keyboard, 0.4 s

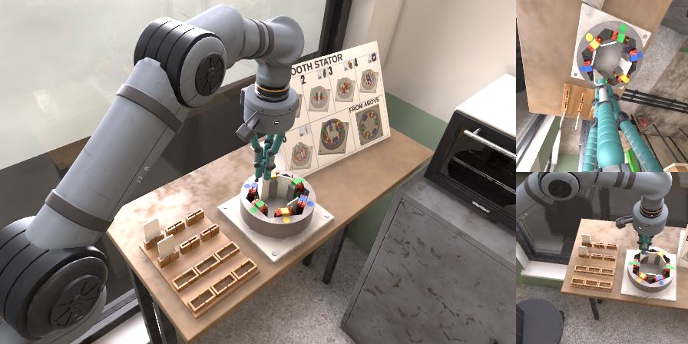R 45 569 626, -1 100 0, 98 1 20, 7. Base. Camera 727, 4 67 74, 100 -6 0

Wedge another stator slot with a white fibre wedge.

> a5 f3 s1 x7
